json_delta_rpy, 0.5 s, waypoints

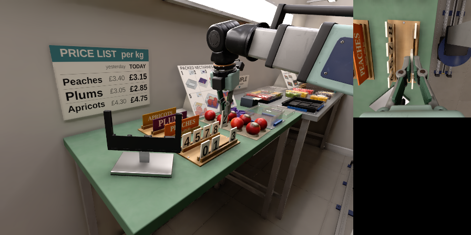R -103 -530 151, -27 -1 -96, -3 100 0, 4. Base. Camera 423 -257 321, -69 -64 -33, -69 72 3

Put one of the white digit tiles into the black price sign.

{"arm": {"position": {"x": 70.2, "y": -43.9, "z": 34.3}, "rotation": {"roll": 0.3, "pitch": -1.6, "yaw": 49.1}, "grip": 0.00}, "base": {"forward": 0.2, "left": 0.0, "turn_left": 0.0}}
